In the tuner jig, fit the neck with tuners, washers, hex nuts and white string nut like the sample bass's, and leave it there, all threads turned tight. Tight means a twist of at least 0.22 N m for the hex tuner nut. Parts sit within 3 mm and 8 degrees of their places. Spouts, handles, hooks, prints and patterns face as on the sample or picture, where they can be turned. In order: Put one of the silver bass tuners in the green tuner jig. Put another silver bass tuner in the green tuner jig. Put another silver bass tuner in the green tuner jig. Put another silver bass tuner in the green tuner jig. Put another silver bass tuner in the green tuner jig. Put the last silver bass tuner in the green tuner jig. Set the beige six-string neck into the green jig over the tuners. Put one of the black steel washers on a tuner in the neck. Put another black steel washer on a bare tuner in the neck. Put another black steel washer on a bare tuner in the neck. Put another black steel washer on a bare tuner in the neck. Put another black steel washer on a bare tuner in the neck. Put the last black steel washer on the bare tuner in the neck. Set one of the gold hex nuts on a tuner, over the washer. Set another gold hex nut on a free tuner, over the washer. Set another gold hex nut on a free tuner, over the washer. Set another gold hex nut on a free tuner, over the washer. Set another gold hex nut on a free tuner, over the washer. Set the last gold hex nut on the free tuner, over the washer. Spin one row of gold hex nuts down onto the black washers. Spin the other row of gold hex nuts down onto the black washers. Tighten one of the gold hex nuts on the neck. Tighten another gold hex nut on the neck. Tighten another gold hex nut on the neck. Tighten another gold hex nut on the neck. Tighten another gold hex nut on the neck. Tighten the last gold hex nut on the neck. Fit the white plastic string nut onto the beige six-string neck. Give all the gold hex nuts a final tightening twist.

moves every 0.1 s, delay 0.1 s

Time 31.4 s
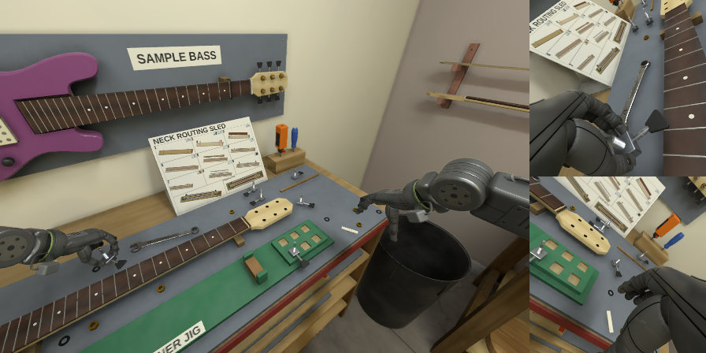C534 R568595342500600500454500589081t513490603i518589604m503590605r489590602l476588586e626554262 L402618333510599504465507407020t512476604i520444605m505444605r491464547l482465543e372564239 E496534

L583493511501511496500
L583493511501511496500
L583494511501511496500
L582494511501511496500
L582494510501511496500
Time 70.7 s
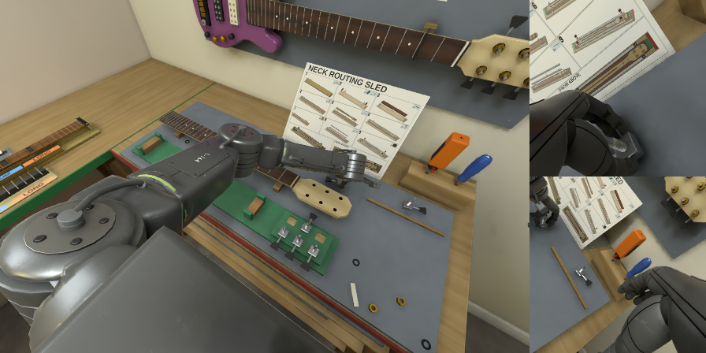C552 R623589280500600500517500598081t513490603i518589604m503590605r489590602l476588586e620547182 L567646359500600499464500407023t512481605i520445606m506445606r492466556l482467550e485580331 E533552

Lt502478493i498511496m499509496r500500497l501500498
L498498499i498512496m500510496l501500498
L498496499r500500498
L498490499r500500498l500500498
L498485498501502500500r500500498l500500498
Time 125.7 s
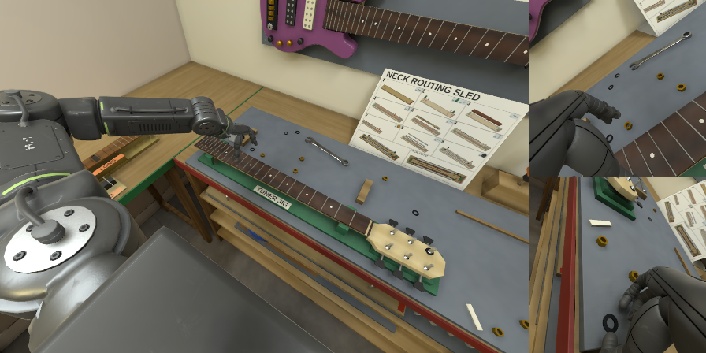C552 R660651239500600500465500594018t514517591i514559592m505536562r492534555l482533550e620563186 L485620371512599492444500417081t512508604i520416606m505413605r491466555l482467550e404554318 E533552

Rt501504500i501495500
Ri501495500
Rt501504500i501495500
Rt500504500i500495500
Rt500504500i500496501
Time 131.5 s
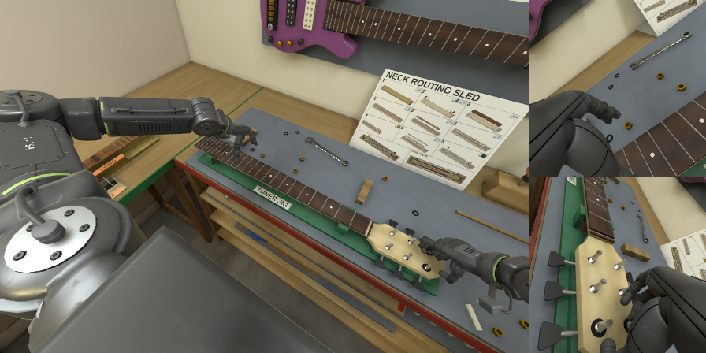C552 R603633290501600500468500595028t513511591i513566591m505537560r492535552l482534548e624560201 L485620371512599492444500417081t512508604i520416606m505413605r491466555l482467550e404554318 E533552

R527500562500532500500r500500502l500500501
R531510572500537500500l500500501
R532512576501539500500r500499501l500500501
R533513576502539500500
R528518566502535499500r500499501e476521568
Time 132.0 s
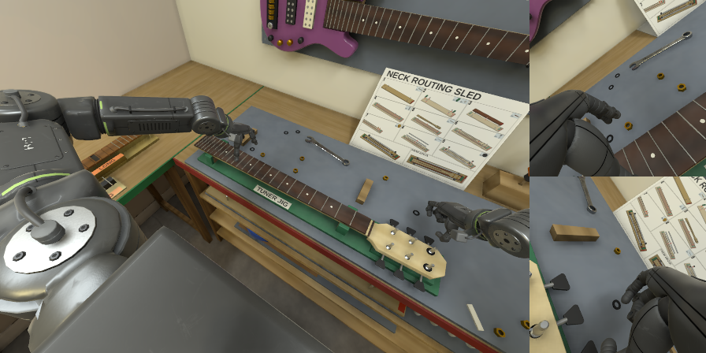C552 R614632315499600499512501599028t513511590i513567591m505537562r492534555l482533550e623561220 L485619371512599492444500417081t512508604i520416606m505413605r491466555l482467550e404554318 E533552

R521527550501527499500
R513530531501517499500
R507528514
R503519504
hold
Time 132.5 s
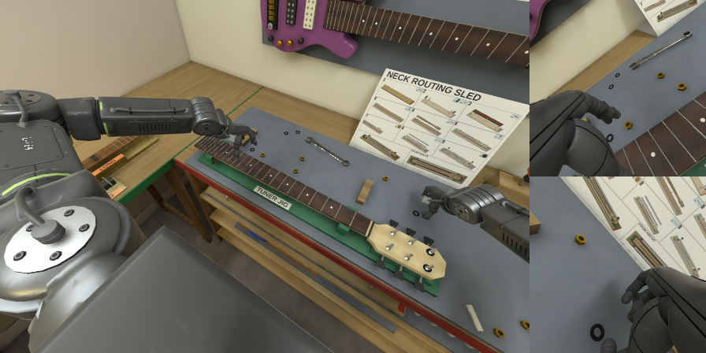C552 R622643332499600500541501591028t513511590i513568591m505537562r492534555l482533550e614570240 L485620371512599492444500417081t512508604i520416606m505413605r491466555l482467550e404554317 E533552

R500504499
hold
hold
hold
R500507497t501502500i500497500
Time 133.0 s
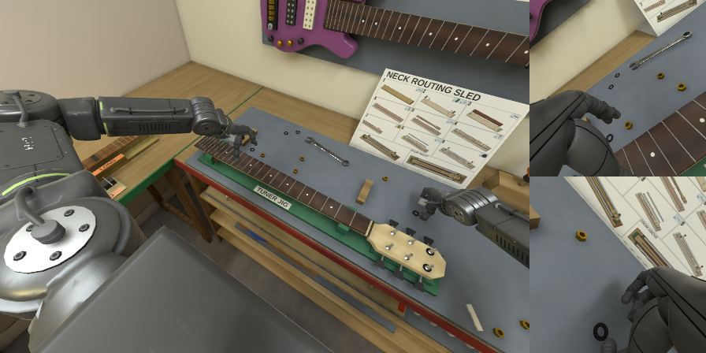C552 R622645333500600500542500591028t513511590i513568591m505537562r492534555l482533550e613571241 L485620371512599492444500417081t512508604i520416606m505413605r491466555l482467550e404554318 E533552

R501513496500501500500t501505500i500495500
R501517495
R501516496i500495500
R500513497500500499500t500502500i500495500
R499509498i500495500
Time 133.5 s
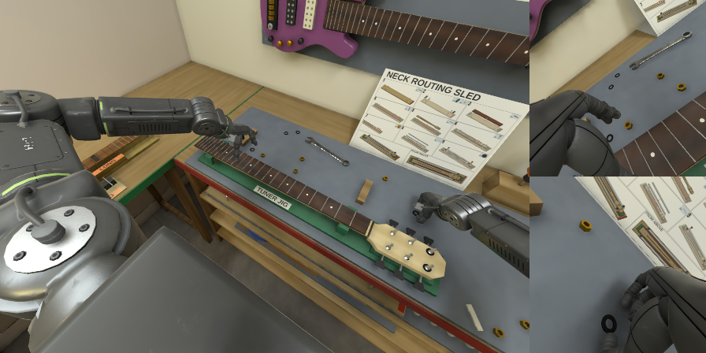C552 R622650332500600500542500591020t514516590i514561591m505537562r492534555l482533550e612574241 L485620371512599492444500417081t512508604i520416606m505413605r491466555l482467550e404554318 E533552

Rt500502500i500496500
Rt501503500i501496500
Rt501504500i501496501
Rt501504500i501496501
Rt500504500i500496501
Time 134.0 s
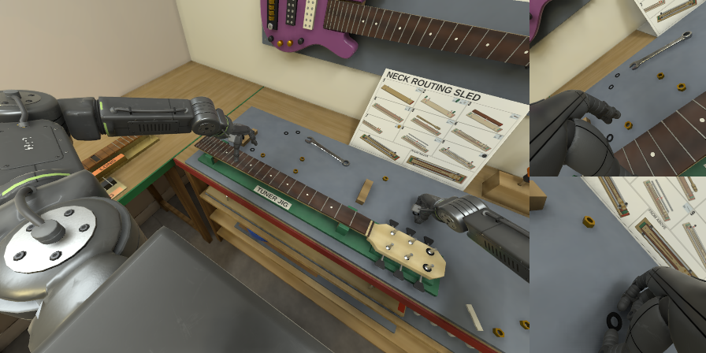C552 R622652332501600500542500591013t514520590i515555591m505537562r492534555l482533550e612575242 L485620371512599492444500417081t512508604i520416606m505413605r491466555l482467550e404554318 E533552

Rt500503500i500495500
R500501498t500503500i500495500
Rt500503500i500495500
Rt500499500i500499500
Rt500502498i500497498m500500499r500500499l500500499
R500498498t501503498i501496498m500500497r500500497l500500498
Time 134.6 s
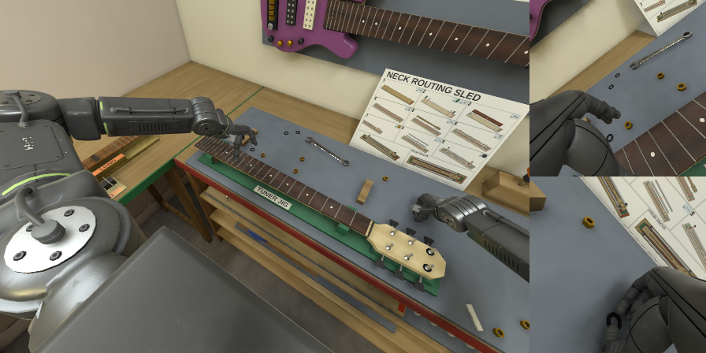C552 R622651332501600500542500591008t514524591i515551592m505537562r492534555l482533550e612575242 L485620371512599492444500417081t512508604i520416606m505413605r491466555l482467550e405554318 E533552

R500492498t501504499l501500498
R496482493500498500500m500500497r500500498l501500498
R489471485500493500500t500504498m500500497r500500498l501500498
R478463473500487500500r500500498l500500498e521475469
R469460461500481501500m500500497r500500498l500500498e523473461
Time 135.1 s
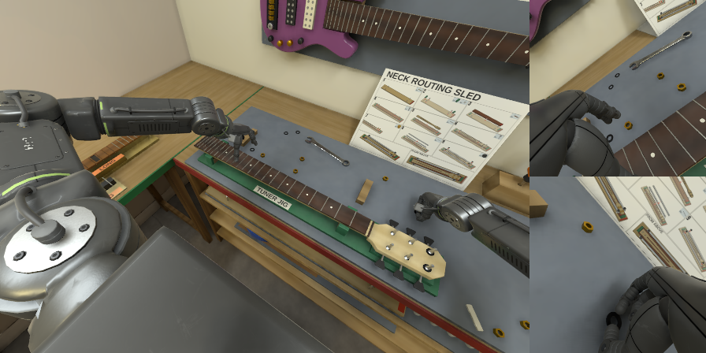C552 R621647330501600500540500592008t515524591i515551592m505537558r492534552l483533547e614573239 L485620371512599492444500417081t512508604i520416606m505413605r491466555l482467550e404554318 E533552

R462460453500478501500e522472454
R459461449500476501500e519473451
R459464449499476501500m500501499r500501499l500501499
R460469452499477501500
R468480461499481501500
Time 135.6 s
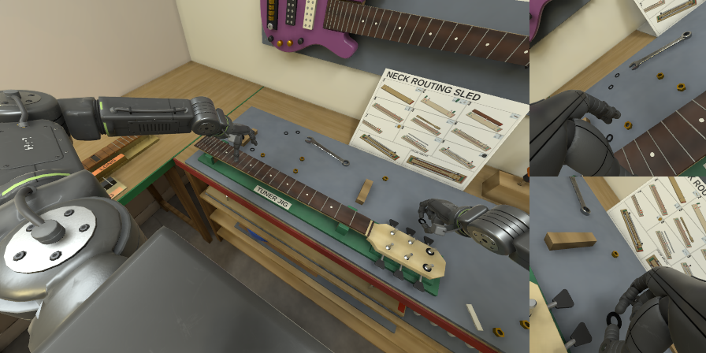C552 R607631314501600501512499599007t515524591i515551592m505537555r492534550l482533545e622562221 L485620371512599492444500417081t512508604i520416606m505413605r491466555l482467550e404554318 E533552

R479493475r500501499l500501499
R490502488
hold
R499503499
hold
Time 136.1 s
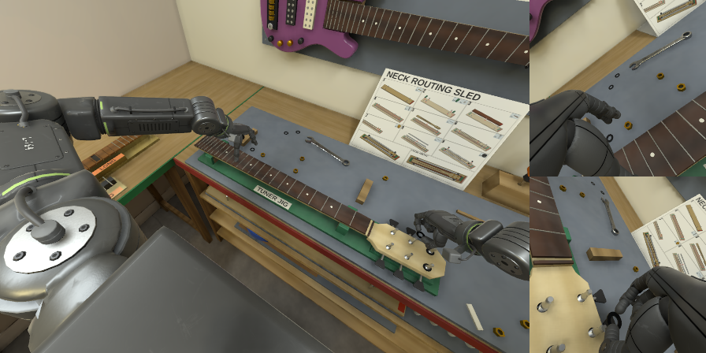C552 R599627304500600500496500600008t515524591i515551592m505538554r492535549l482535544e624559213 L485620371512599492444500417081t512508604i520416606m505413605r491466555l482467550e404554318 E533552

hold
hold
R501505498501500499500
R502511498502500498500
R502514498
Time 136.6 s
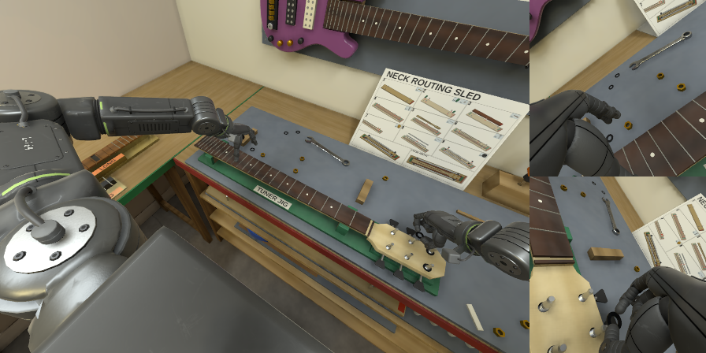C552 R599628304500600500496500600008t515524591i515551592m505538554r492535549l482535544e624560213 L485620371512599492444500417081t512508604i520416606m505413605r491466555l482467550e404554318 E533552

R502513498
R501512498501500499500
R500512499
R499512499
R499512499
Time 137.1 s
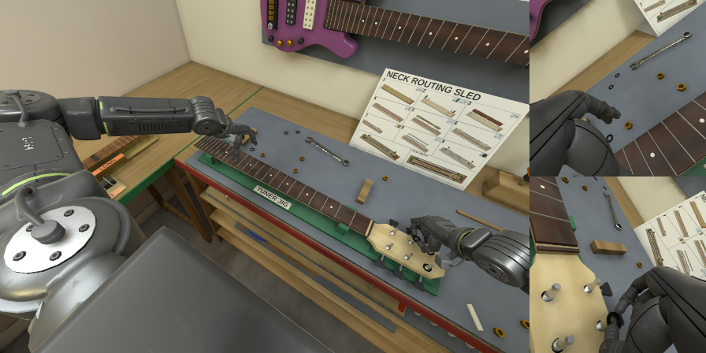C552 R599634303502600502496498600008t515524591i515551592m505538554r492535549l482535544e623563213 L485620371512599492444500417081t512508604i520416606m505413605r491466555l482467550e404554318 E533552

R500512499
R500511499
hold
hold
hold
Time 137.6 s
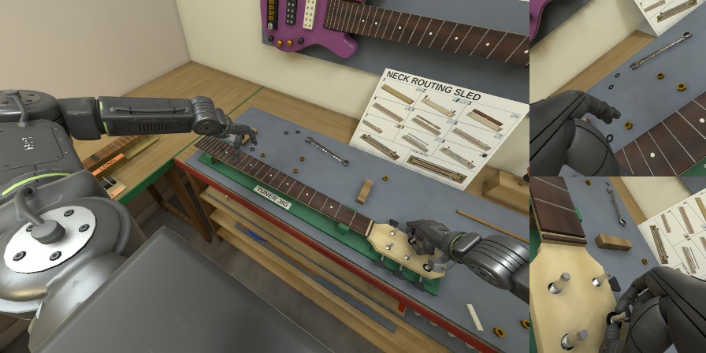C552 R599639304502600502496498600008t515524591i515551592m505538554r492535549l482535544e623565214 L485620371512599492444500417081t512508604i520416606m505413605r491466555l482467550e404554318 E533552

hold
R500500499 Li499497499m500501500
Li498497499m499512499
Lt500501500i495496499m499534489
Lt500502499i494496498m499545470
Lt500502499m501534461
Lm500515471
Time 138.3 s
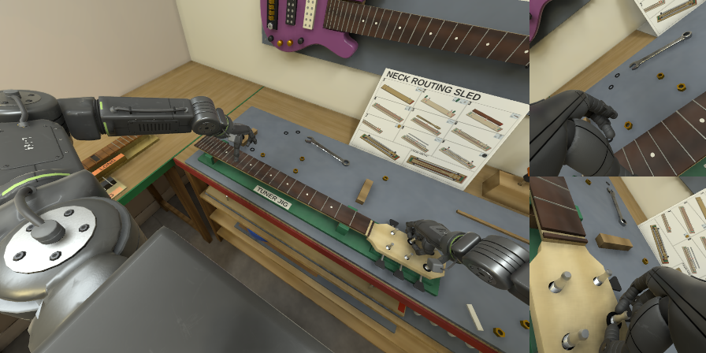C552 R599639304502600502496498600008t515524591i515551592m505538554r492535549l482535544e623566214 L485620371512599492444500417066t512509604i515412604m504448592r491466555l482467550e404554318 E533552

Lm501504487
Lm500501496
hold
Lm500500499
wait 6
Rt500503499i501495497
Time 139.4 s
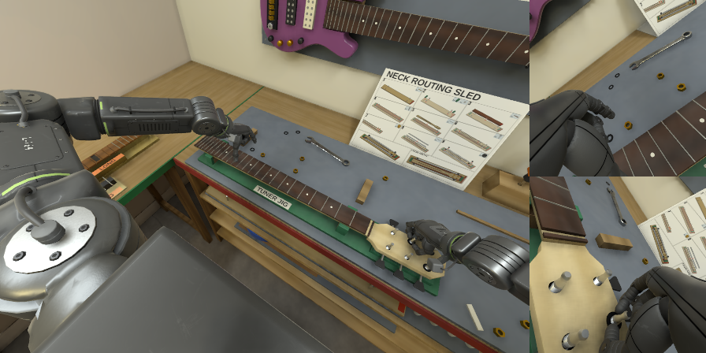C552 R599639304502600502496498600008t515524591i515551592m505538554r492535549l482535544e623566214 L485620371512599492444500417060t512510603i513411604m505464563r491466555l482467550e404554318 E533552

hold
hold
hold
hold
hold
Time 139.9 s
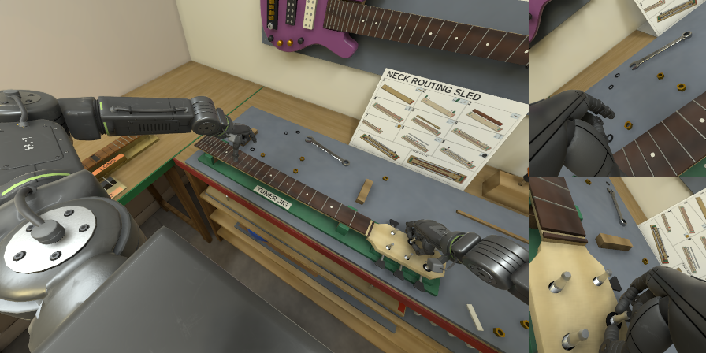C552 R599639304502600502496498600008t515524591i516551591m505538554r492535549l482535544e623566214 L485620371512599492444500417060t512510603i513411604m505464563r491466555l482467550e404554318 E533552

hold
Rt500503499i500497499 L501499507501503501500t500493501i499508501
R500500499t500501500i500499500 L502499518502506502500t501489498i500514494
Rt500499500i500501500 L504498537503512504500t500485492i500516488
R500500499t500498500i500502500 L506499553505518506500t500487487i500512487
R500495499t500497500i500503500 L507500565506522507500t500491489i500503494
R501487498t499493500i499509500m500499504r500500502l500500501 L507503568507523506500t500496494i500502498e548505532
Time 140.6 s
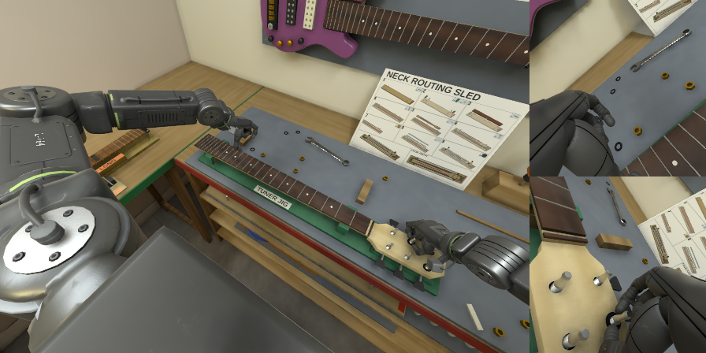C552 R599639304502600502496498600009t515523591i515552591m505538554r492535549l482535544e623566214 L486620381507600494435500424034t513494596i513430593m505464563r491466555l482467550e410555323 E533552

R505474492t499495500m500500505l501498503 L506515555506519504500t500498499i500502499
R511464484500501500500m500500505r500499505 L504528537505513503500t500493500i501510498m500500498r500500498l500500499
R521459471499503501500t500500499i499502500m500500504l500499502 L502539518t500499500i500501500m500500499r500501500l500500501
R530458460499504501500m500499503r500499504l500500501 L500543506l500500501
R536460453499505502500l500500501 L500543500m500500501r500500501
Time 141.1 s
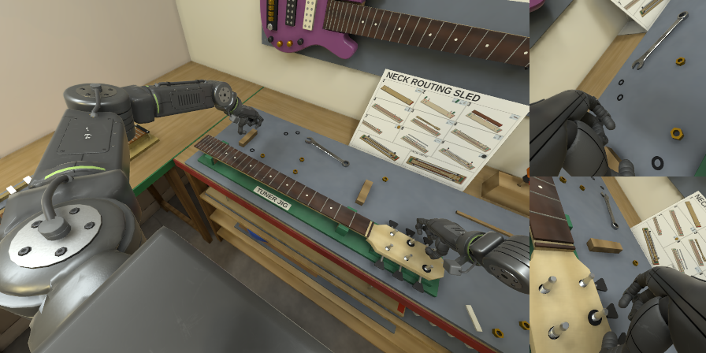C552 R602630299503600502497498600019t514517591i514561591m505537560r492534553l482533547e624561207 L487628401500600499419500442023t513486591i514437591m505464562r491466555l482467549e426560332 E533552

R539461450499506502500l500500501 L500541499501500500500i500498500
R539462451499506502500l500500501 L500533499
R537464454499506501500l500500501 L499524499
R530471463499504501500l500500502 L499513499
R521479472499503501500 L499505499
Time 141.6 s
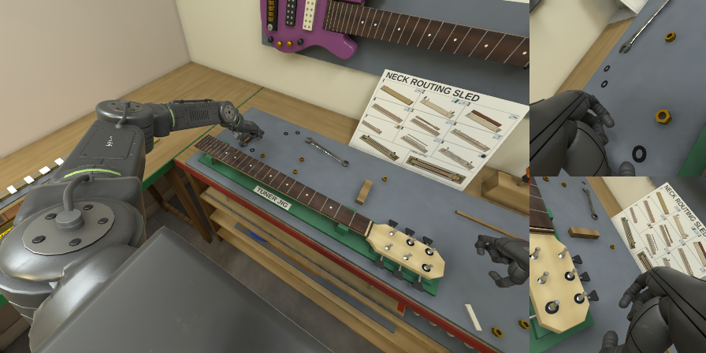C552 R618614281501600501505499600018t514518590i514561591m505536562r492534555l482533548e621553185 L487644402500600500418500442028t513489591i513432591m505464562r491466556l482467550e431569334 E533552

R512488484
R505494492 L500500499
hold
hold
hold
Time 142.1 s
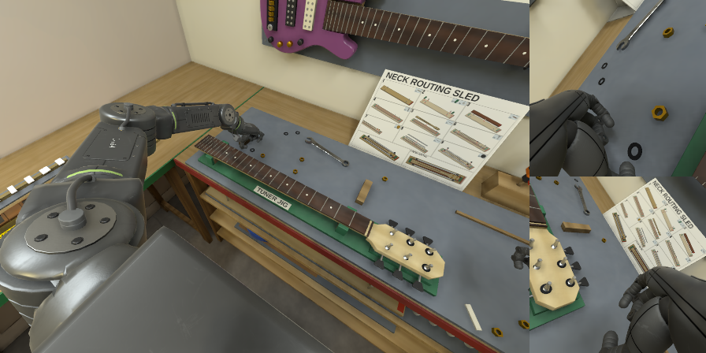C552 R623609274500600500508500600018t514518590i514561591m505536562r492534555l482533550e618552177 L487645403500600500418500442028t513489591i513432591m505464562r491466556l482467550e432570334 E533552

hold
hold
hold
L499499500
hold
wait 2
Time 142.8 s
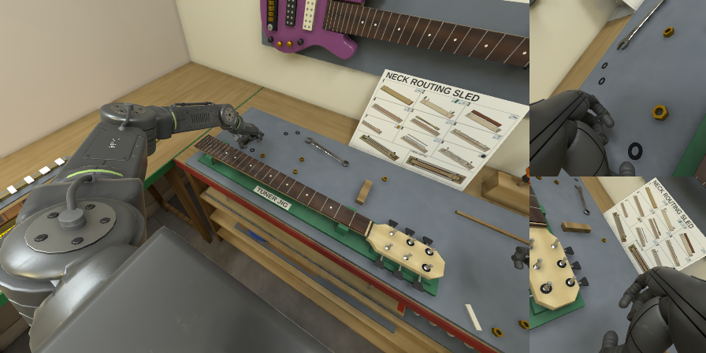C552 R623609274500600500508500600018t514518590i514561591m505536562r492534555l482533550e618552177 L487645403500600500418500442028t513489591i513432591m505464562r491466556l482467550e432570334 E533552

L499506499t500498500i500503500
L500513499t501494500i501505500e508507502
L500518499e510510502
L500517499i501505500e509510501
L500513499i500505500e508509501
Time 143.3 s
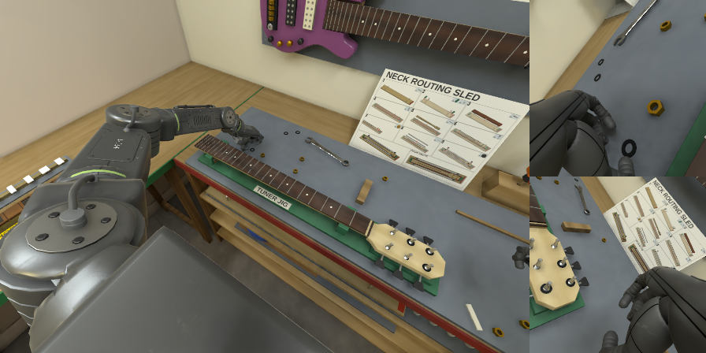C552 R623608274500600500508500600018t514518590i514561591m505536562r492534555l482533550e618552177 L487649403500600500418500442021t514484591i514437591m505464562r491466556l482467550e433571334 E533552

L500509499i500505500
Lt500499499i500505500
Lt500497499i500505500
Lt500496500i500505500
Lt501496500i501505500
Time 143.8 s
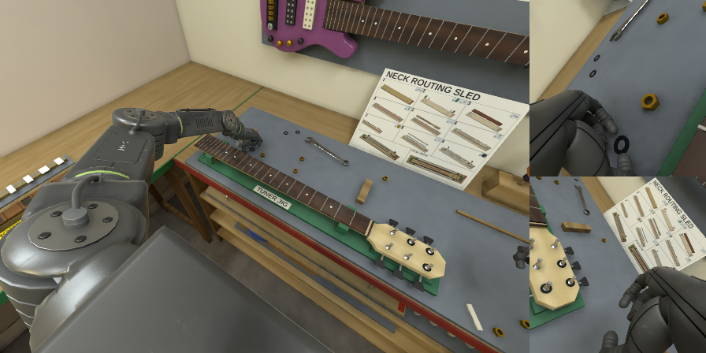C552 R623608274500600500508500600018t514518590i514561591m505536562r492534555l482533550e618552177 L487651403500600500418500442014t514481590i514444591m505464562r491466556l482467550e435573334 E533552

Lt501496500i501505500
Li500504500
Lt500497500i500504500
Lt500501500i500500501
Lt500498499i500502499m500500499r500500499l500500499
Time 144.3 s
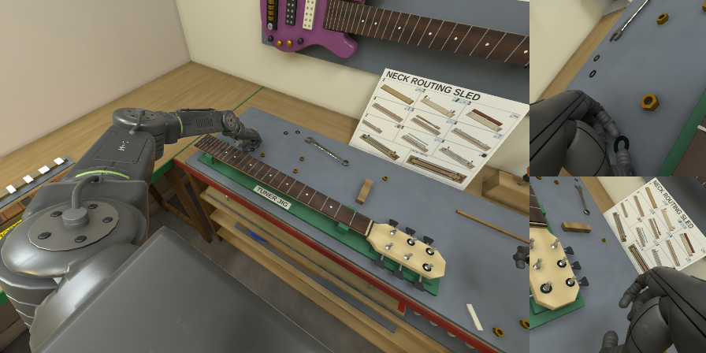C552 R623608274500600500508500600018t514518590i514561591m505536562r492534555l482533550e618552177 L487651403500600500418500442008t514477591i515449591m505464562r491466556l482467550e435573334 E533552

Lt500497498i501504498m500500497r500500497l500500498
L499497499t500496498l501500498
L499490499m500500497r500500498l501500498
L503480496500501500500m500500497r500500498l501500498
L510468489t500497499r500500498l500500498
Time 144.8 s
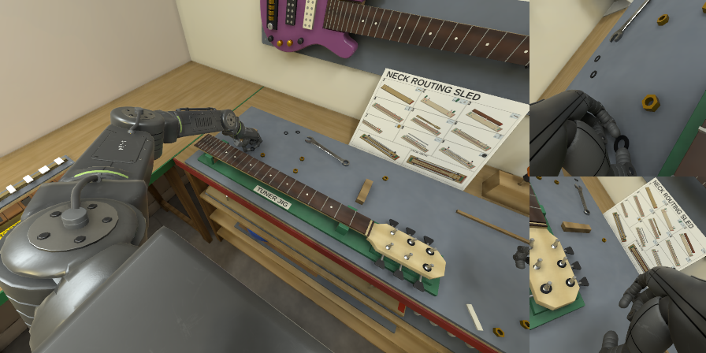C552 R623608274500600500508500600018t514518590i514561591m505536562r492534555l482533550e618552177 L487650403500600500418500442007t515476590i515448592m505464559r492466553l482467548e435572334 E533552

L524466477500502500500m500500497r500500498l500500498
L538472463500503500500e493473503
L551481451500504500500i500506498r500499498l500499498e502477505
L557486445500504500500m500499499e508483506
L560488442499504499500e514488507
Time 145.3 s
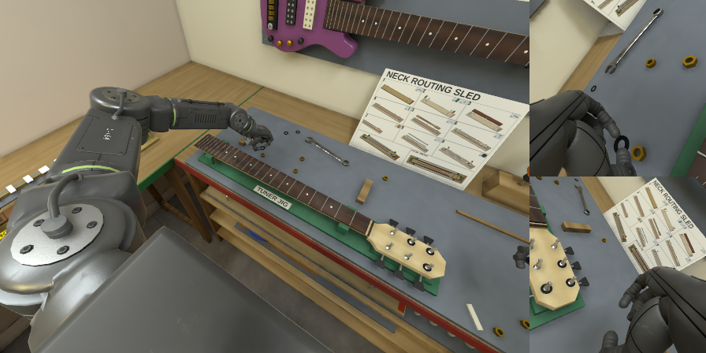C552 R623608274500600500508500600018t514518590i514561591m505536562r492534555l482533550e618552177 L500640391499600501416500445007t515476591i515449592m505463555r492466550l482466545e431563335 E533552

L560489442499504499500
L560489443499505499500i501505497r500499499
L560489443500505500500
L560488443500504500500
L560488443500504499500e537506507
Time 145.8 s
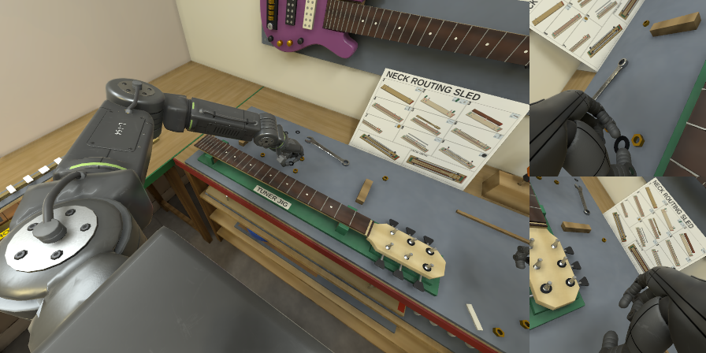C552 R623608274500600500508500600018t514518590i514561591m505536562r492534555l482533550e618552177 L525635368499600500413500451008t515476591i515449592m505463555r492465548l482466544e438560338 E533552

L559488443500504499500e545504507
L559489443500505499500
L559489443500505499500
L559489443499505499500
L559489443499504500500
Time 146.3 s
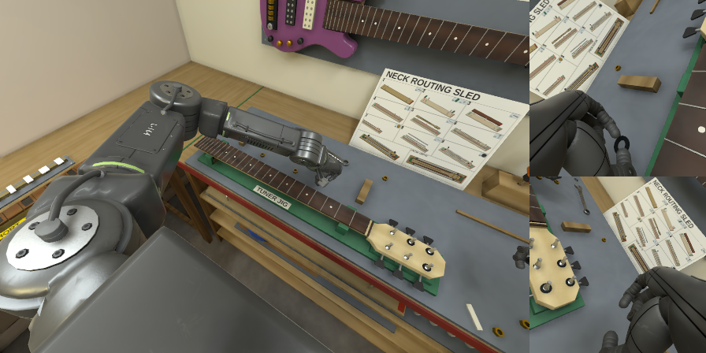C552 R623608274500600500508500600018t514518590i514561591m505536562r492534555l482533550e618552177 L550631345500600501410500456008t515476591i515449592m505463555r492465548l482466544e455563340 E533552

L559488444500504500500e563504492
L559489443500504500500e566503487
L559488444500505499500e565500483
L557490445500504499500e563502478
L554493448500504499500e560503474
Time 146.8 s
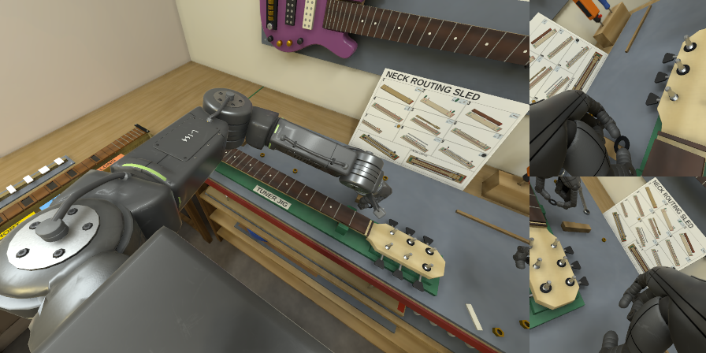C552 R623608274500600500508500600018t514518590i514561591m505536562r492534555l482533550e618552177 L575627323500600500408500462008t515476591i515449592m505463555r492465548l482466544e480565337 E533552

L542498458500503499500
L525505474
L510508489
L501506497
hold
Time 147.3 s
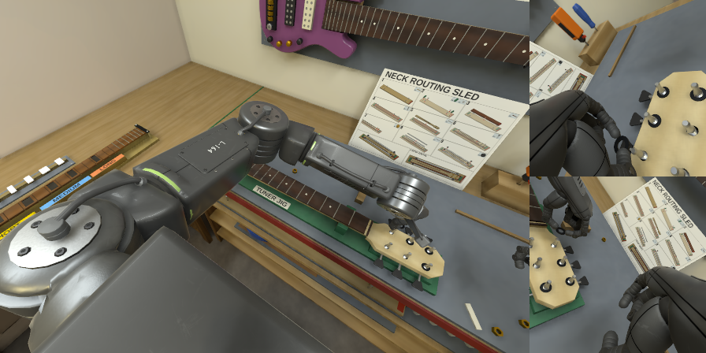C552 R623608274500600500508500600018t514518590i514561591m505536562r492534555l482533550e617552178 L588628310500600500406500465008t515476591i515449592m505463555r492465548l482466544e497567330 E533552

hold
hold
hold
hold
hold
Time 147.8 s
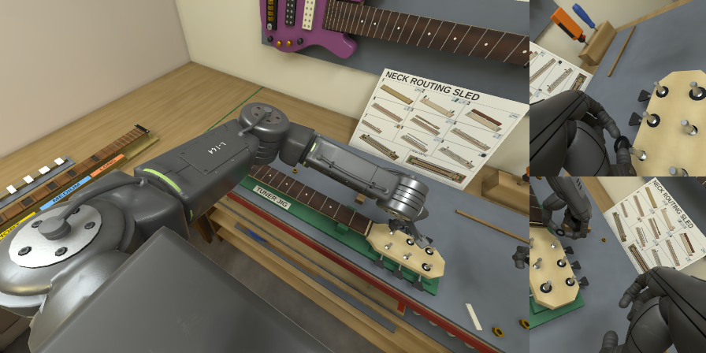C552 R623608274500600500508500600018t514518590i514561591m505536562r492534555l482533550e618552178 L589628310500600500406500465008t515476591i515449592m505463555r492465548l482466544e497567329 E533552

L497500501
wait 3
L498499500
hold
hold
L499505500501500501500
L500511501502500501500
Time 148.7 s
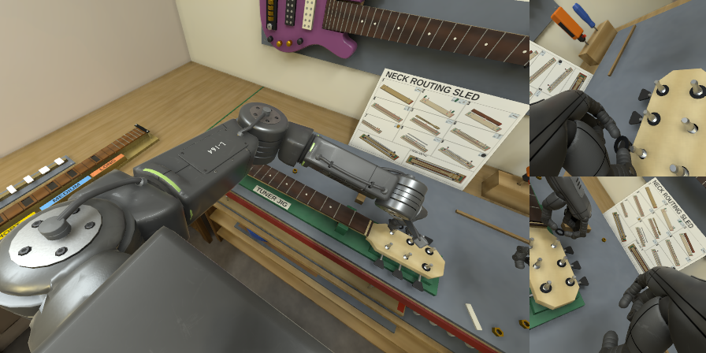C552 R623608274500600500508500600018t514518590i514561591m505536562r492534555l482533550e618552177 L588628310500600500406500465008t515476591i515449592m505463555r492465548l482466544e497568329 E533552

L500514500
L500513500
L499512500501500500500
L499511500
L498512500
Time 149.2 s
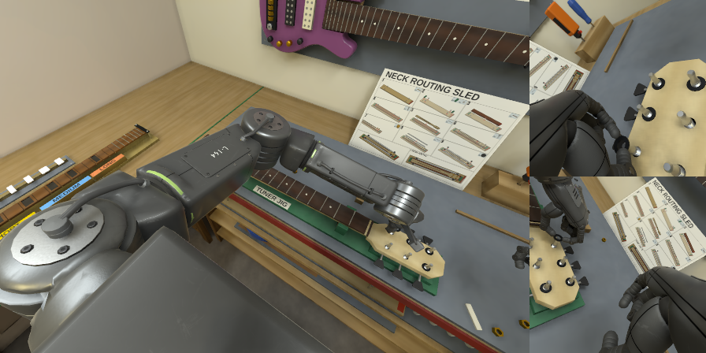C552 R623608274500600500508500600018t514518590i514561591m505536562r492534555l482533550e618552178 L589633311499600502406500465008t515476591i515449592m505463555r492465548l482466544e498570328 E533552

L498512500
L498512500
L499510500
L499507499
Lt500497498i501504499
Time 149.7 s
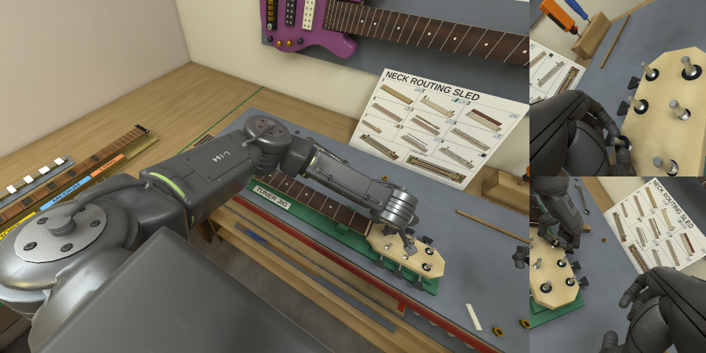C552 R623608274500600500508500600018t514518590i514561591m505536562r492534555l482533550e618552177 L589638311499600502406500465007t515476591i515449592m505463555r492465548l482466544e498573327 E533552

Lt500498498i501502499r500500501
Lm500500501l500500501
L498499500i500503499m500500502r500500502
hold
Lt500499499i500502499m500500501r500500501
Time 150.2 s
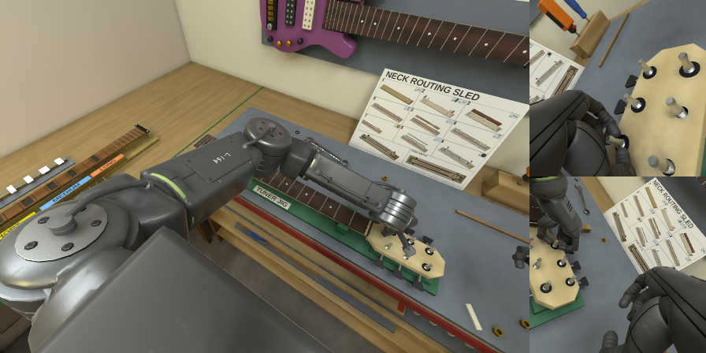C552 R623608274500600500508500600018t514518590i514561591m505536562r492534555l482533550e618552178 L589639311499600502406500465007t514475590i515449592m505463556r492465550l482466545e498574326 E533552

L499500500t500500501i501500500m500500499r500500499l500500499
Lt500501500i501499499
Lt500502500i500498500
L498497499t499505500i499494500m500500501r500500501l500500501
L498492499t499507501i498491500m500501504r500500502l501501503
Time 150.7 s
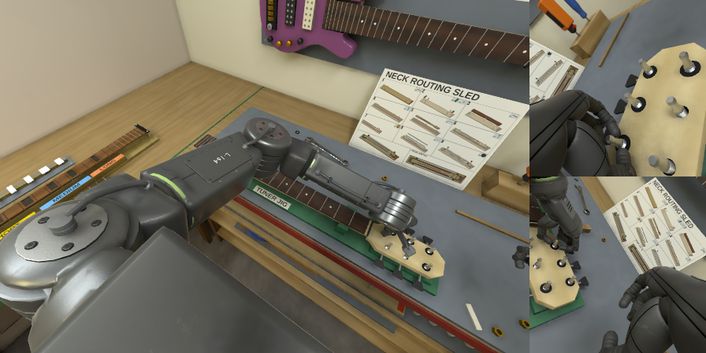C552 R623608274500600500508500600018t514518590i514561591m505536562r492534555l482533550e618552178 L589639311499600502406500465008t514476590i516448592m505463555r492465549l482466544e498574326 E533552

L498483499t500504500m500500505r500500503e500488504
L498475500t500502500m500500505r500500503l500500502e501484505
L498471500m500500503l500500502e502482505
L499474500r500500502
L499481500
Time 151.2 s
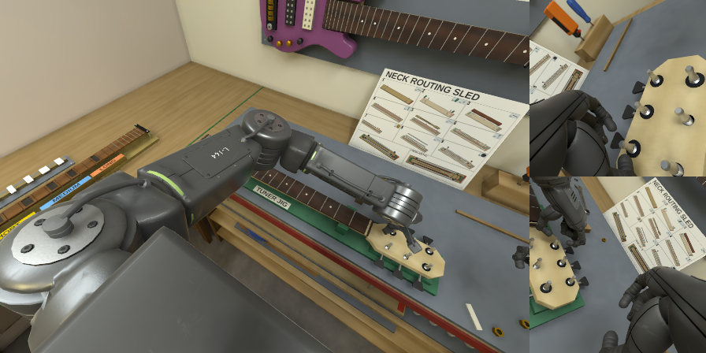C552 R623608274500600500508500600018t514518590i514561591m505536562r492534555l482533550e618552177 L589633311499600502406500465018t514482591i514439592m505463561r492465553l482466548e498570328 E533552

Ll500500501
Lr500501501
hold
hold
Lr500500501 B501500499
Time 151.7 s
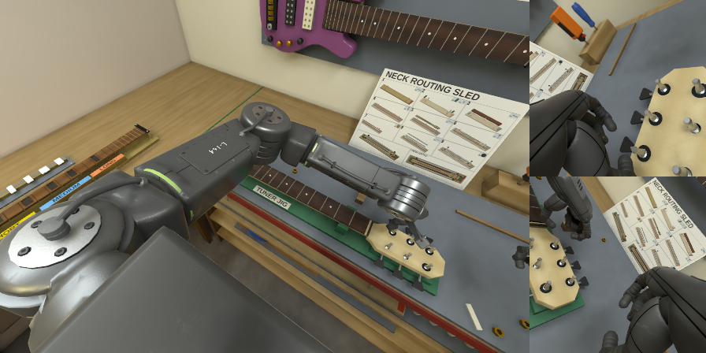C552 R623608274500600500508500600018t514518590i514561591m505536562r492534555l482533550e618552177 L589628311499600502406500465019t514482591i514439592m505463562r492466555l482467549e498567329 E533552

L498499499 B505501490
Ll500501501 B513502473
B522502455
B528502442
B530502438
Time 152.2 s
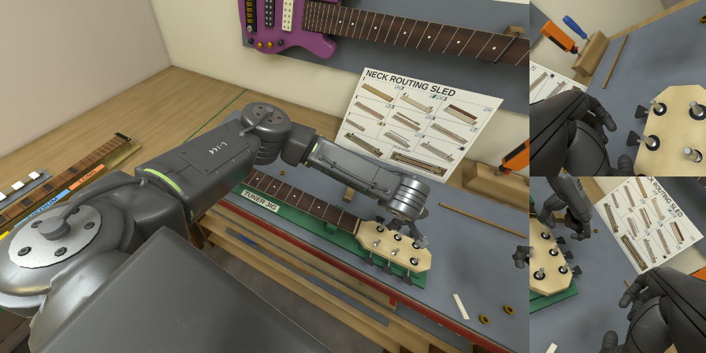C552 R624608275500600500508500600018t514518590i514561591m505536562r492534555l482533550e619552180 L589628311500600502406500465019t514482591i514439592m505463562r492466556l482468550e496567328 E533552

B529502441
B523502452
B515502469
hold
hold
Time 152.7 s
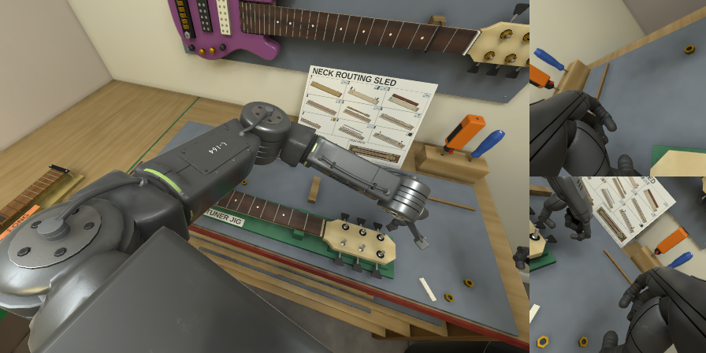C552 R622608274499600500508500600018t514518590i514561591m505536562r492534555l482533550e617552177 L588628310499600502406500465019t514482591i514439592m505463562r492466556l482468550e496567328 E533552

hold
hold
hold
hold
hold
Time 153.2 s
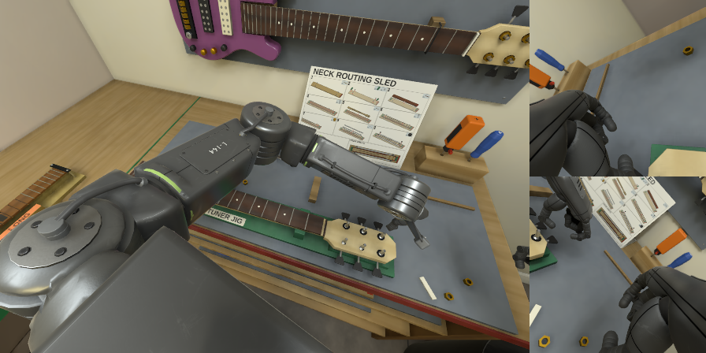C552 R623608274500600500508500600018t514518590i514561591m505536562r492534555l482533550e618552178 L589628311499600502406500465019t514482591i514439592m505463562r492466556l482468550e498567329 E533552

hold
L491500505500498500500t500501500i500499500
L483501513500495500500t499506500i499494500
L469504528500490500500t498506500
L456506541500486500500
